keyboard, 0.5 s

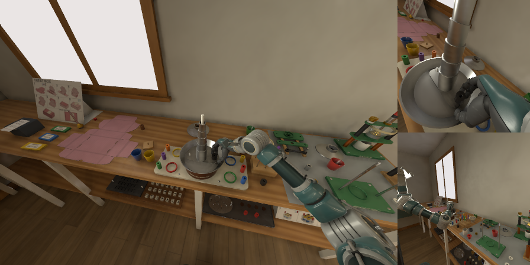R 90 505 398, -30 95 -9, -31 -1 95, 36, tips 16 25 124, 26 78 126, 7 72 126, -10 40 66, -21 39 59. Base. Camera 606, 0 66 75, 100 0 0

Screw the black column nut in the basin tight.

> a15 r1 w10 q7 x9 index -1 -5 -2 middle 0 2 1 B 0 -1 -0.2
